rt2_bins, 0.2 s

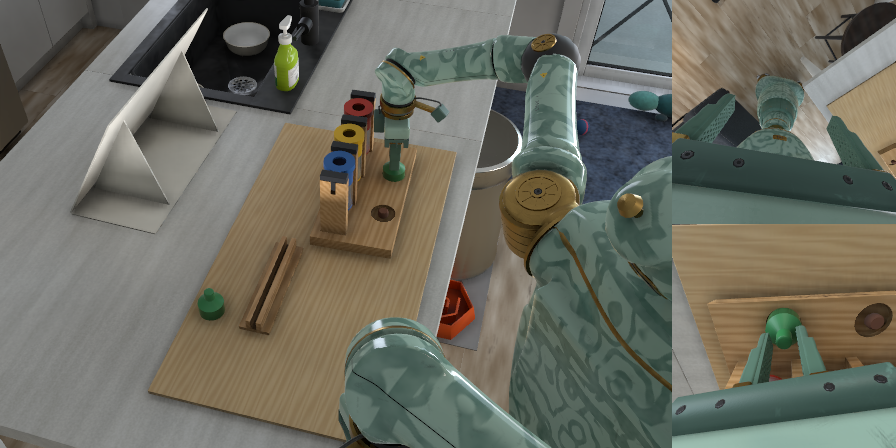R 26 -709 988, -1 1 -100, 44 90 0, 29. L 435 49 1297, 0 0 -100, 0 -100 0, 110. Base. Camera 599 312 1983, -28 -64 -71, -92 40 0

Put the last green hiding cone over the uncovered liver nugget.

0 129 129 146 128 128 128 187 128 128 128 128 128 128 0 128 128 128
